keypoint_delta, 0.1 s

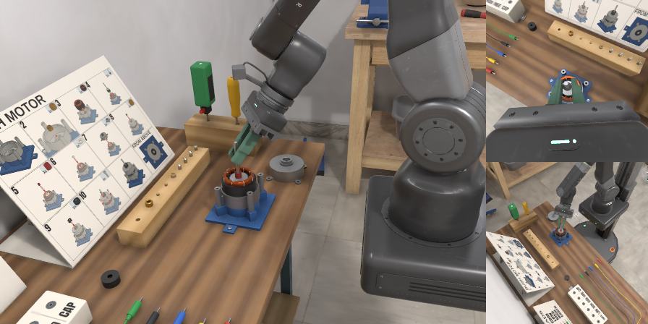R -44 444 755, -59 80 -14, -23 0 97, 17. Camera 579, -4 52 85, 100 7 0

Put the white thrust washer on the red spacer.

R499521501497499515505499483
